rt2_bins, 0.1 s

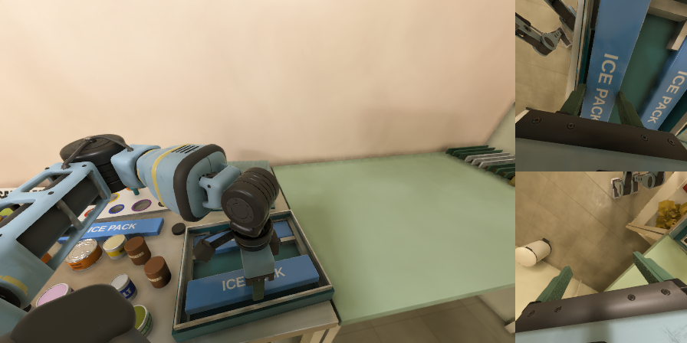R 340 -369 337, 0 0 -100, 0 100 0, 110. L 385 150 64, -4 -4 -100, 74 67 -5, 56. Base. Head 30 32. Camera 212 44 450, 74 42 -53, 49 -87 0

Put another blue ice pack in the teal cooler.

0 128 128 128 128 128 128 0 128 127 123 127 129 128 145 128 128 128 128 128
